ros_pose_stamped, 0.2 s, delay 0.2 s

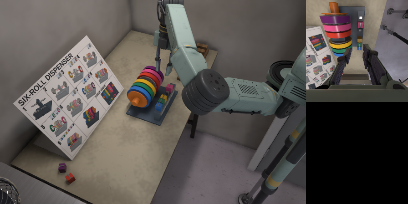R 629 134 222, -6 20 -98, -95 -31 -1, 33. Base. Camera 149 717 864, 45 -49 -74, -74 -67 -1
pose: {position: {x: 0.6285, y: 0.1342, z: 0.2218}, orientation: {x: -0.806, y: 0.583, z: 0.083, w: 0.063}}
gripper: {position: 0.0333}
base: {forward: 0.0000, left: 0.0000, turn_left: 0.000}

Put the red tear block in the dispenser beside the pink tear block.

pose: {position: {x: 0.6293, y: 0.1351, z: 0.2209}, orientation: {x: -0.806, y: 0.583, z: 0.083, w: 0.062}}
base: {forward: 0.0349, left: 0.0542, turn_left: 0.001}
